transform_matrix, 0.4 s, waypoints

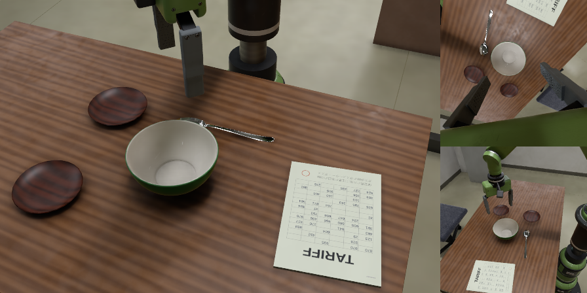R 264 333 934, 0 0 -100, 0 100 0, 104. Camera 396 833 1296, -24 -66 -71, -93 37 -3
matrix: -1.000 -0.002 -0.001 0.264 -0.002 1.000 0.002 0.333 0.001 0.002 -1.000 0.934; gripper: 0.104

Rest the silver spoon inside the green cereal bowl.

matrix: -0.942 0.336 0.002 0.173 0.336 0.942 0.002 0.282 -0.001 0.002 -1.000 0.823; gripper: 0.048
